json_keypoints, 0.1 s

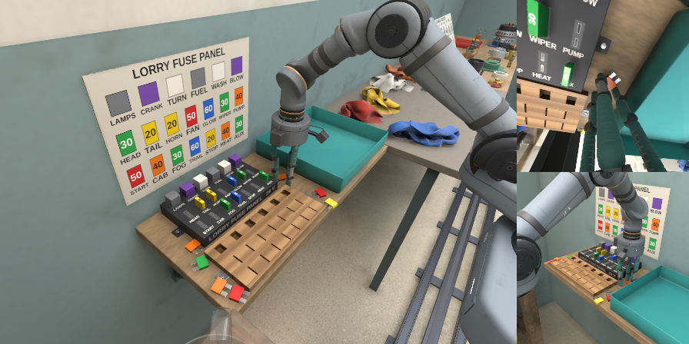R 624 -47 14, -1 1 -100, 90 -44 -1, 35. Base. Camera 265 519 542, 50 -62 -61, -76 -65 3
{"arm": {"points": [624.9, -47.8, 134.4, 599.3, -34.8, 14.6, 648.9, -58.8, 14.1]}, "base": [0.0, 0.0, 0.000]}

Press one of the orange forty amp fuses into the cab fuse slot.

{"arm": {"points": [625.3, -46.4, 152.4, 600.1, -33.6, 32.6, 648.7, -57.2, 32.1]}, "base": [0.0, -0.2, 0.000]}
